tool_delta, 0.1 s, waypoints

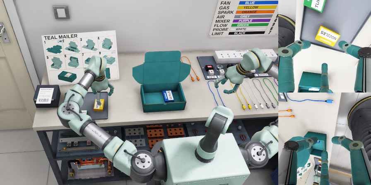R 458 926 932, -28 94 21, -39 9 -92, 40, tips 0 -28 147, 24 14 147, -24 14 146. L -156 1059 960, 1 100 6, -81 -3 59, 75, tips 0 45 146, 40 -23 147, -39 -23 146. Base. Camera 1977, 3 73 69, 100 -4 0

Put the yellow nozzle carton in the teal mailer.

R500500500t500501500i500500500m501500500 L513516502499500502501t500500500i500500500m499499500 B500500500
